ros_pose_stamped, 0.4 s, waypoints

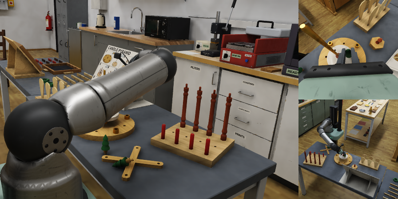R 463 519 140, -55 46 -70, 64 77 1, 17. Base. Camera -90 -484 494, 58 75 -31, 80 -60 5
pose: {position: {x: 0.4626, y: 0.5193, z: 0.1404}, orientation: {x: -0.310, y: -0.869, z: -0.134, w: 0.362}}
gripper: {position: 0.0166}
base: {forward: 0.0000, left: 0.0000, turn_left: 0.000}

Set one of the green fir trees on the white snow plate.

pose: {position: {x: 0.4620, y: 0.5194, z: 0.1384}, orientation: {x: -0.307, y: -0.870, z: -0.134, w: 0.362}}
gripper: {position: 0.0000}
